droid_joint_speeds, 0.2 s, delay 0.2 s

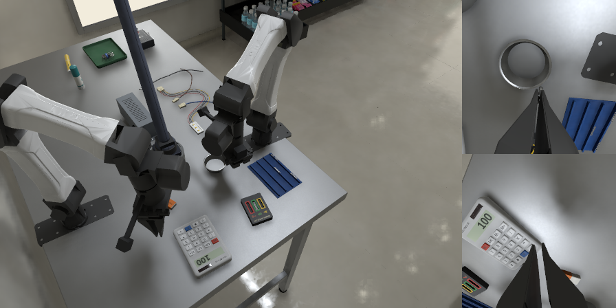R joints 50 -7 117 65 90 -96, 265 -124 98, 6 7 -100, -56 -82 -9, 8. L joints 61 -17 133 65 90 62, 108 137 60, 0 1 -100, -2 100 1, 4. Camera 670 -161 814, -56 32 -76, 49 87 0

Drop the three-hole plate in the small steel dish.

[0.00, 0.00, 0.00, 0.00, 0.00, 0.00, 0.89, 0.16, 0.16, 0.20, -0.34, 0.02, 0.14, 0.96]
